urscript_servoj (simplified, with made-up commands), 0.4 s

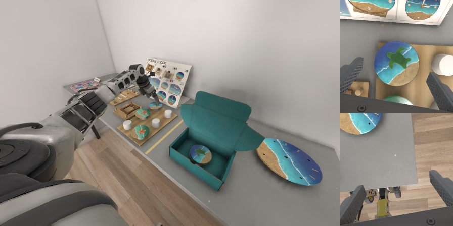R joints 113 75 -81 124 106 -106 52, 343 -300 268, 17 0 -98, 0 -100 0, 104. L joints 64 52 -43 52 70 -80 -24, 585 489 90, 36 -9 -93, -26 -96 -1, 104. Torso joints 341. Base. Camera 112 48 450, 67 44 -59, 55 -83 0
right: servoj([1.9796, 1.3033, -1.4120, 2.1576, 1.8461, -1.8506, 0.9001])
right: rq_move(14)
left: servoj([1.1208, 0.9073, -0.7502, 0.9127, 1.2212, -1.3937, -0.4202])
left: rq_move(13)
set_torso([0.341])
set_base([0.000, 0.000, 0.0000])

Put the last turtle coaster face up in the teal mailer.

left: servoj([1.0882, 0.8442, -0.7513, 0.8169, 1.2102, -1.3123, -0.4671])
set_base([0.000, 0.000, -0.0002])
